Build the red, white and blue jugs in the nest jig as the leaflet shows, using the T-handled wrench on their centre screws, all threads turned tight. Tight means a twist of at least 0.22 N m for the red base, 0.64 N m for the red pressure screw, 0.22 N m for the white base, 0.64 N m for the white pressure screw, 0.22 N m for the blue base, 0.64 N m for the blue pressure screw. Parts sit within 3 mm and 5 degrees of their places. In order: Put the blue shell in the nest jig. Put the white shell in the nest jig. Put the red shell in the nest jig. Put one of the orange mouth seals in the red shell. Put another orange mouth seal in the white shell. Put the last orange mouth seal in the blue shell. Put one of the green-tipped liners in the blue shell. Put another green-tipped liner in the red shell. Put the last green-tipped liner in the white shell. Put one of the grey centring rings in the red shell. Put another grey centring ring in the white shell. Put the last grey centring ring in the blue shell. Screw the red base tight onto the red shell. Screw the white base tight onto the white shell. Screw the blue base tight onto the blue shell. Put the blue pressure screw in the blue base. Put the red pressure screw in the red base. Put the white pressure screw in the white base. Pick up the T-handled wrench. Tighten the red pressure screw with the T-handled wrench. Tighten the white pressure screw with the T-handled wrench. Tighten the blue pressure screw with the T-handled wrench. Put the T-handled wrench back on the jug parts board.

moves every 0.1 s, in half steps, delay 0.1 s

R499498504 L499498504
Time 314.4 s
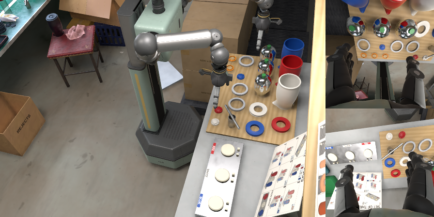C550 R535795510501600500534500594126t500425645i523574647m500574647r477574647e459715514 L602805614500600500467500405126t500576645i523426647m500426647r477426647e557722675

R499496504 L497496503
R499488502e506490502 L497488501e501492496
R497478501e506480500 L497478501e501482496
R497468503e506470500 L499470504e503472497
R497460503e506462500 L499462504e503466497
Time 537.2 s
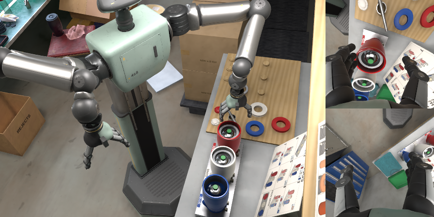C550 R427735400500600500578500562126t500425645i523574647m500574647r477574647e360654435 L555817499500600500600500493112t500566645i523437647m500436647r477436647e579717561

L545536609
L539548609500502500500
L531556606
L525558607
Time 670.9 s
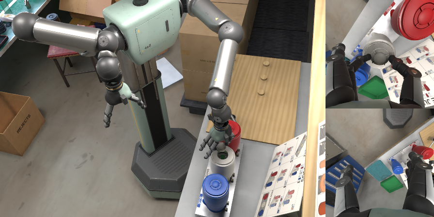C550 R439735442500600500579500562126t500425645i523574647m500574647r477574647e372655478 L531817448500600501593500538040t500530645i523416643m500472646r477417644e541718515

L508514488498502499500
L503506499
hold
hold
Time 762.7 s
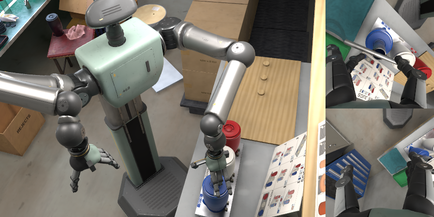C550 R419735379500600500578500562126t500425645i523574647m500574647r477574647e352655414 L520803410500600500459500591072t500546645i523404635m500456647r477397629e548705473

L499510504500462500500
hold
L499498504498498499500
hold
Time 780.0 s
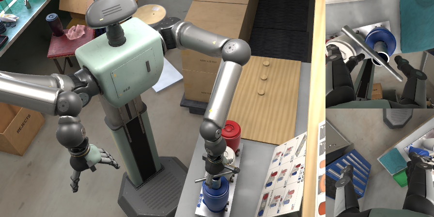C550 R419735379500600500578500562126t500425645i523574647m500574647r477574647e352655414 L521810410500600501448500415072t500546645i523404635m500456646r477397629e544699470

hold
hold
hold
L502498501t500497500i500493494m500504500
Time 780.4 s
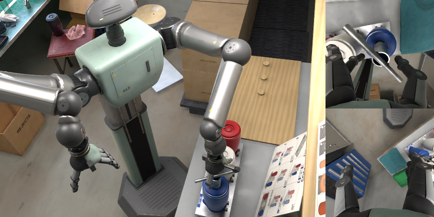C550 R419735379500600500578500562126t500425645i523574647m500574647r477574647e352655414 L521810410500600500448500414072t500546645i523404635m500456646r477397629e544699470

L503498499t500493500m500507500
Lt500490500m500510500
Lt500488500m500511500
Lt500488500m500512500
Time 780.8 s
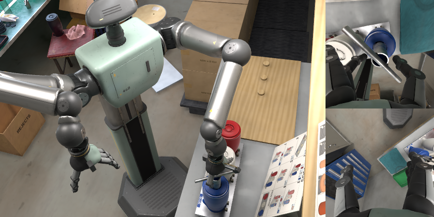C550 R419735379500600500578500562126t500425645i523574647m500574647r477574647e352655414 L521810410500600500448500414054t500538645i523399631m500465646r477397629e544699470

Lt500488500m500512500
Lt500488500m500511500
Lt500496499i500499499m500505499r500501501
Lt500488496i500501501m500519493r500504504
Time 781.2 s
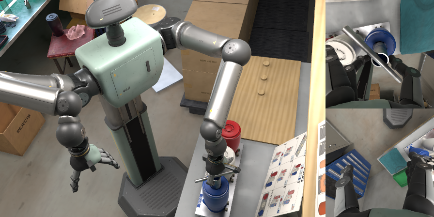C550 R419735379500600500578500562126t500425645i523574647m500574647r477574647e352655414 L521810410500600500448500414037t500528645i523399630m500474647r477397629e544699470

Lt500478491i500504503m500534484r500506505
Lt500473489i500507505m500540480r500506505
Li500507505r500506505
Lt500472489i500507505m500540480r500506505
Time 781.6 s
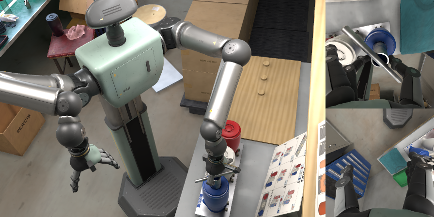C550 R419735379500600500578500562126t500425645i523574647m500574647r477574647e352655414 L521810410500600500448500414034t500527644i523405635m500476646r477404634e544699470

Li500507504r500507505
L501496504i500507504
L501486504i500507504
L501474504i500507504r500504503
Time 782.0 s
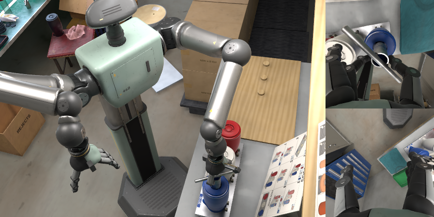C550 R419735379500600500578500562126t500425645i523574647m500574647r477574647e352655414 L521809410500600500448500414034t500527644i523413640m500476646r477411639e544698470

L505470512500496500500i500506503r500505503
L509470524500488500500i500507503r500504502
L517472545500472500500r500501500
L524474562500458500500i500503502r500501501
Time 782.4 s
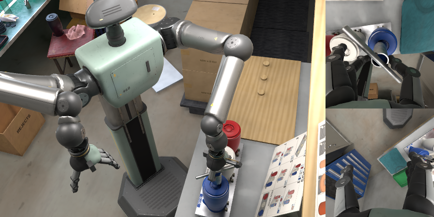C550 R419735379500600500578500562126t500425645i523574647m500574647r477574647e352655414 L523804414500600500458500409034t500527644i523421644m500476646r477415642e548695475

L526480563500454500500r500503502
L521484553500458500500r500503501
L513488538500468500500t500473489r500498499
L508492521500480500500r500499499e508496515
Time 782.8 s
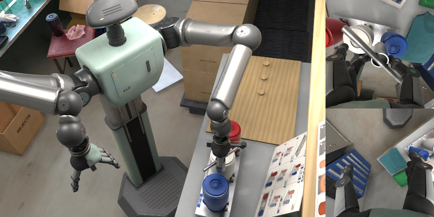C550 R420735379500600500578500562126t500425645i523574647m500574647r477574647e352655414 L528801425500600499487499401034t500527644i523422645m500476646r477417643e555695485

L503496511502490501500r500501500e499496502
Lr500500499
L499496502r500502501
Lr500504502
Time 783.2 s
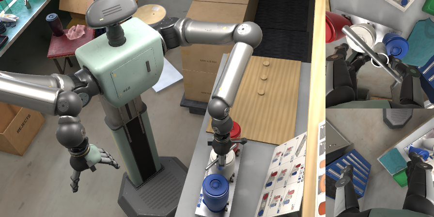C550 R419735379500600500578500562126t500425645i523574647m500574647r477574647e352655414 L528801426500600500491500400034t500527644i523422645m500476646r477416642e556694486

B500500501
B502496511
B506489528
B509483545
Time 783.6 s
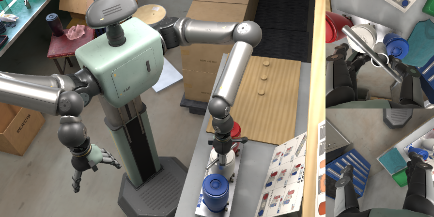C550 R423735378500600500576500565126t500425645i523574647m500574647r477574647e355655409 L530801429500600500495500400034t500527644i523422645m500476646r477421645e555694489

B511480554
B511479553
B510482545
B506489529
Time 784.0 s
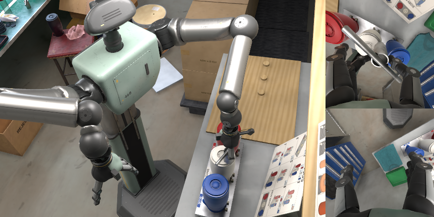C550 R440735367500600501565500576126t500425645i523574647m500574647r477574647e368655390 L538801435500600501510501401034t500527644i523422645m500476646r477421645e553694499

hold
hold
hold
L499496504
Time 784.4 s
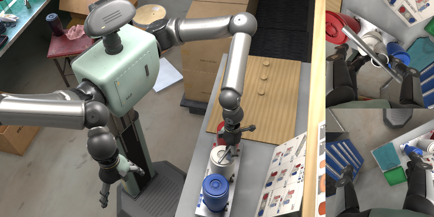C550 R442735369500600500564500577126t500425645i523574647m500574647r477574647e369655389 L539801437500600500512500401034t500527644i523422645m500476646r477421645e553694501

hold
hold
hold
hold
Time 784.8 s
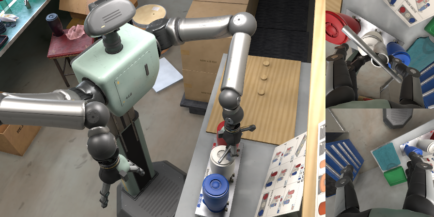C550 R443735367500600501564500577126t500425645i523574647m500574647r477574647e369655388 L539801436500600501512501401034t500527644i523422645m500476646r477421645e553694501

hold
hold
L501494515500488500500
L504492527500474500500
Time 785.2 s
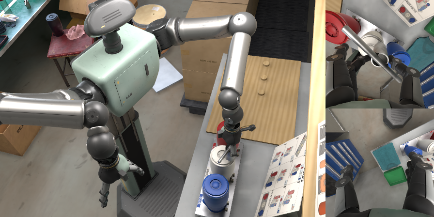C550 R442735368500600500564500577126t500425645i523574647m500574647r477574647e369655388 L539801438500600500515500401034t500527644i523422645m500476646r477421645e554694502

L508490547498452499500
L511486564498432499500
L512484573500418500500
L514484576502412501500e514502569
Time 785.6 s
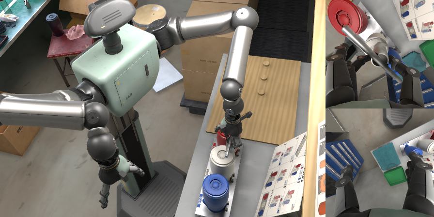C550 R442735368500600500564500577126t500425645i523574647m500574647r477574647e369655388 L542799449500600500559500419034t500527644i523422645m500476646r477421645e558695515

L511486571500412500500e510504568
L510488566500412500500e508508568
L511490564502410501500e505512563
L512490562502410501500e503510564
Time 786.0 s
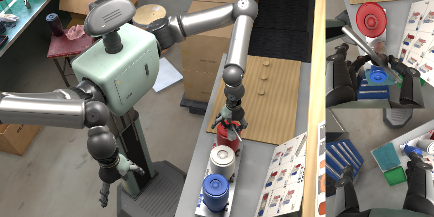C550 R442735368500600500564500577126t500425645i523574647m500574647r477574647e369655388 L545797464500600500596500473034t500527644i523422645m500476646r477421645e560697530

L512492562500410500500e500512567
L512494562500410500500e496512564
L509494564502410501500e495512563
L510496562500412500500e491514562
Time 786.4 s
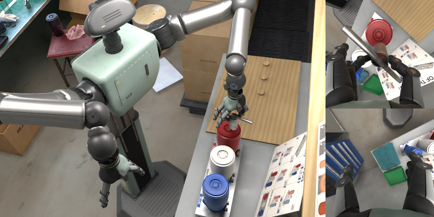C550 R442735368500600500564500577126t500425645i523574647m500574647r477574647e369655388 L547796477500600500592500539034t500527644i523422645m500476646r477421645e559700545

L512498562500410500500e488514565
L512502562502410501500
L510506562502410501500
L509512564500412500500
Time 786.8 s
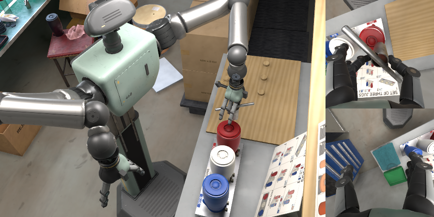C550 R442735368500600500564500577126t500425645i523574647m500574647r477574647e369655388 L550797491500600500547500588034t500527644i523422645m500476646r477421645e556704560

L510520566500412500500
L510526568500412500500e473526559
L509536570501412498500e470526560
L509550572501412498500
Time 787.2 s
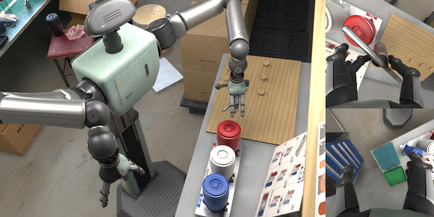C550 R443735368500600500564500577126t500425645i523574647m500574647r477574647e369655388 L553804505500600500482500598034t500527644i523422645m500476646r477421645e550711575

L504566566500420500500
L502578559500428500500
L501588551500440500500
L501594538500454500500
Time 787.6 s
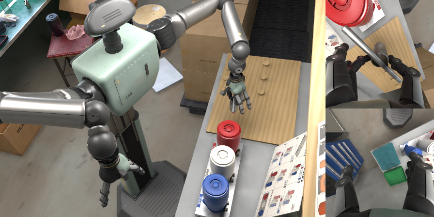C550 R443735368500600500564500577126t500425645i523574647m500574647r477574647e370655388 L555821519500600500434500575034t500527644i523422645m500476646r477421645e544718584

L498600527500464500500e502530494
L496600518500470500500
L496596511500474500500
L498588506499480497500
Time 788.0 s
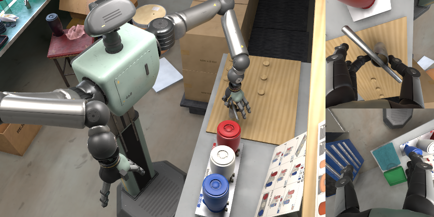C550 R443735368500600500564500577126t500425645i523574647m500574647r477574647e370655388 L555844523499600501417499556034t500527644i523422645m500476646r477421645e547725580

L497572503499486497500
L495554503498490499500
L496536501498494499500
L496522499500496500500
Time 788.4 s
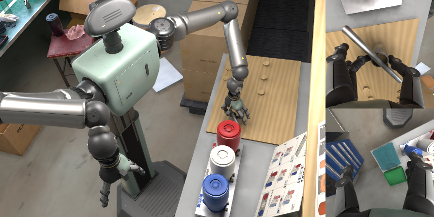C550 R443735368500600500564500577126t500425645i523574647m500574647r477574647e370655388 L555858524500600500413500549034t500527644i523422645m500476646r477421645e550730574

hold
hold
hold
L497496501
hold
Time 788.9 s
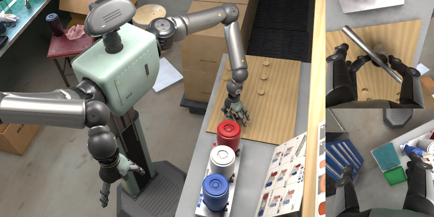C550 R443735368500600500564500577126t500425645i523574647m500574647r477574647e370655388 L555859524500600500412500548034t500527644i523422645m500476646r477421645e550731573

L498502499
L498506499
L498506499
L497506501
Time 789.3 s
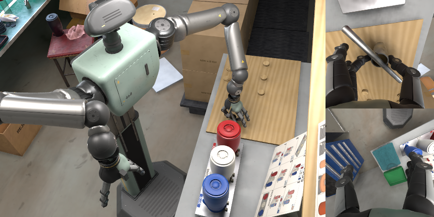C550 R443735368500600500564500577126t500425645i523574647m500574647r477574647e370655388 L555861524500600500412500548034t500527644i523422645m500476646r477421645e550732573

L496506499
L496506499
L497496501
hold
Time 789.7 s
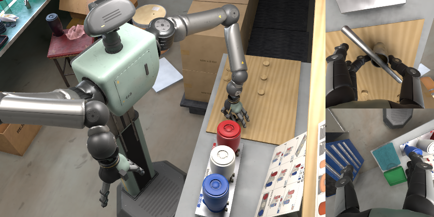C550 R442735368500600500564500577126t500425645i523574647m500574647r477574647e370655388 L554861524500600500412500548034t500527644i523422645m500475646r477421645e550732572

L500496500
hold
hold
hold
